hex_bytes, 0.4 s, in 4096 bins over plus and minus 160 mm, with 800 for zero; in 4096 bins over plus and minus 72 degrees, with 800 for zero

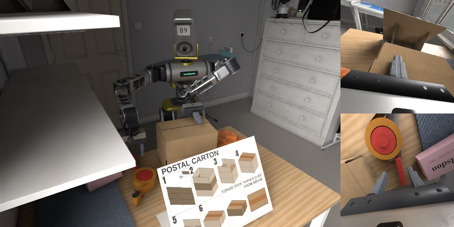R -176 618 832, 1 100 0, -95 1 -30, 55. L 137 525 969, 29 32 -90, -95 -4 -31, 0. Base. Camera 1495, -1 44 90, 100 2 0

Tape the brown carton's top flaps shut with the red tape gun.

80382982C7F47F17FD768800800800800800800FFF800800800
